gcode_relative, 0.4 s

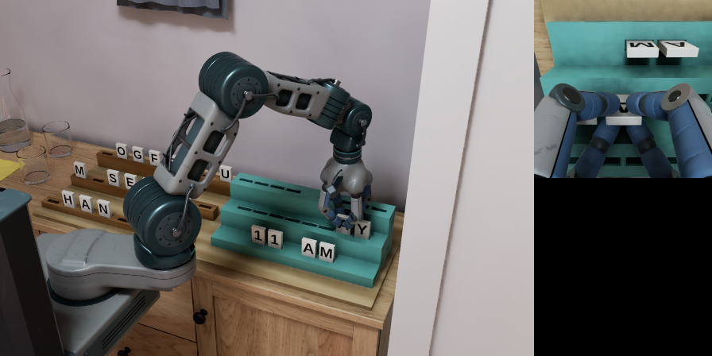R 469 -391 125, 6 0 -100, 70 71 4, 16, tips 0 -17 157, 18 0 157, 0 18 157, -18 0 158. Base. Camera -654 -722 917, 78 36 -51, 42 -91 -1

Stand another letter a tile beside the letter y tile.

G91 G1 X0.0 Y0.0 Z0.0 A0.0 B0.0 C0.0 S22.8
M100 (thumb) 0.0 -5.0 0.8
M100 (index) 4.4 0.0 0.9
M100 (middle) 0.0 4.1 0.8
M100 (ring) -4.6 0.0 0.9
